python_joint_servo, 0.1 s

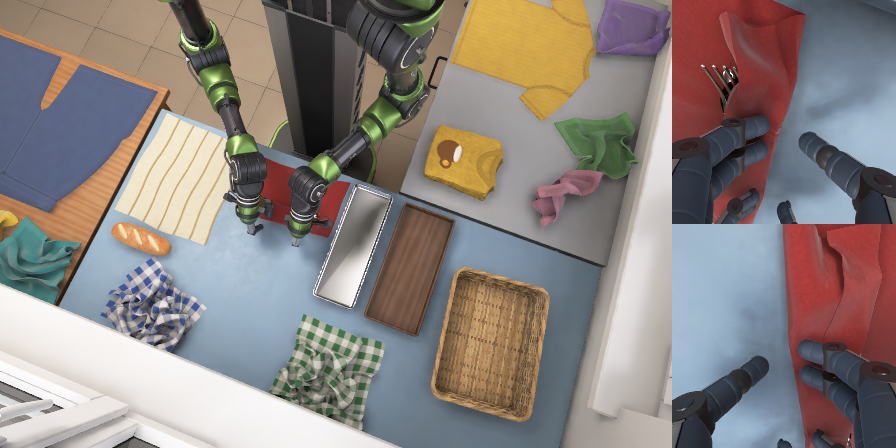R joints -42 -14 109 -23 -62 -131, 368 4 28, 0 14 -99, -100 0 0, 24, tips 0 -21 145, 12 20 146, -12 20 147. L joints -24 -24 119 -19 -60 -137, 357 112 37, 0 -14 -99, 98 20 -3, 24, tips 0 21 146, 12 -20 147, -12 -20 146. Torso joints 655. Base. Camera 583 305 1268, -22 -8 -97, -36 93 1
right.servo_j([-0.728, -0.242, 1.909, -0.407, -1.075, -2.282])
right.gripper.move(0.024)
right.move_thumb(0.000, -0.021, 0.145)
right.move_index(0.012, 0.020, 0.146)
right.move_middle(-0.012, 0.020, 0.147)
left.servo_j([-0.419, -0.414, 2.071, -0.326, -1.055, -2.395])
left.gripper.move(0.024)
left.move_thumb(0.000, 0.021, 0.146)
left.move_index(0.012, -0.020, 0.147)
left.move_middle(-0.012, -0.020, 0.146)
torso.move(0.655)
base.move(0.000, 0.000, 0.000)

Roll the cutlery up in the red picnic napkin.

right.servo_j([-0.741, -0.253, 1.914, -0.417, -1.075, -2.266])
right.gripper.move(0.025)
right.move_thumb(0.000, -0.021, 0.146)
right.move_index(0.012, 0.020, 0.147)
right.move_middle(-0.012, 0.021, 0.147)
left.servo_j([-0.429, -0.426, 2.075, -0.333, -1.051, -2.381])
left.gripper.move(0.023)
left.move_thumb(0.000, 0.021, 0.145)
left.move_middle(-0.012, -0.019, 0.146)
